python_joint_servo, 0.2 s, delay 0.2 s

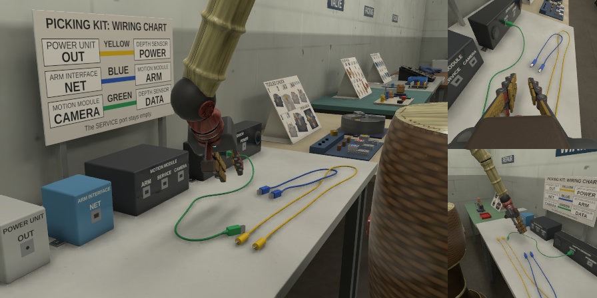R joints -3 15 78 62 -73 49 132, 557 -169 106, 12 -71 -69, -92 -33 19, 28. Torso joints 416. Base. Camera 95 666 405, 48 -84 -25, -87 -50 1
arm.servo_j([-0.056, 0.268, 1.359, 1.084, -1.278, 0.848, 2.298])
arm.gripper.move(0.028)
torso.move(0.416)
base.move(0.000, 0.000, 0.000)

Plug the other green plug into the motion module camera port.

arm.servo_j([-0.115, 0.174, 1.376, 1.135, -0.956, 0.742, 2.511])
